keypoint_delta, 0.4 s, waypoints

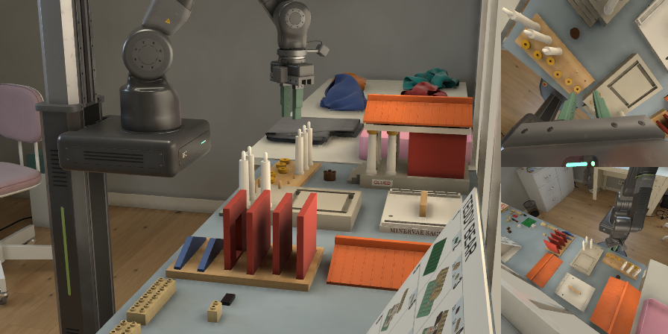R 94 326 1664, 0 100 -1, 57 -1 -82, 31. Base. Camera 521, 0 27 96, 100 1 0

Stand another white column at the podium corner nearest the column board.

R524512608505500503498500498
